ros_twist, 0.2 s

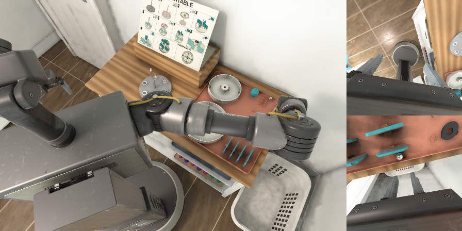R -86 -732 58, -17 -11 -98, 56 -83 0, 32. L 371 109 312, 0 0 -100, 0 -100 0, 110. Base. Camera -242 -226 1003, 44 -11 -89, -35 -93 -6

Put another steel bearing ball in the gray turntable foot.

right_twist: {linear: {x: -0.001, y: -0.004, z: -0.032}, angular: {x: 0.00, y: 0.00, z: 0.00}}
right_gripper: {position: 0.032}
left_twist: {linear: {x: 0.000, y: 0.000, z: 0.000}, angular: {x: 0.00, y: 0.00, z: 0.00}}
left_gripper: {position: 0.110}
cmd_vel: {linear: {x: 0.000, y: 0.000}, angular: {z: 0.00}}
